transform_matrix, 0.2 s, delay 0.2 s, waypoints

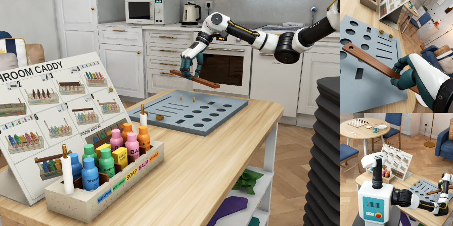R 526 -500 115, 0 0 -100, 85 53 0, 19, tips 15 30 124, 24 65 125, 6 65 125, -10 42 56, -22 42 51. Base. Camera 620 903 429, 0 -95 -32, -100 0 -1
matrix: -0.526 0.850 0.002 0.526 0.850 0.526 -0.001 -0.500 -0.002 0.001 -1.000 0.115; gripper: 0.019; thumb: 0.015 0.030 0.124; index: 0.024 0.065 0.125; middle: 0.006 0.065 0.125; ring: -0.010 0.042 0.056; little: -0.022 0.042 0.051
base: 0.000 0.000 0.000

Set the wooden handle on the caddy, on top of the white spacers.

matrix: -0.374 0.927 0.006 0.532 0.927 0.374 -0.004 -0.498 -0.006 0.004 -1.000 0.131; gripper: 0.005; thumb: 0.016 0.043 0.121; index: 0.023 0.058 0.124; middle: 0.006 0.059 0.123; ring: -0.010 0.042 0.057; little: -0.021 0.041 0.052
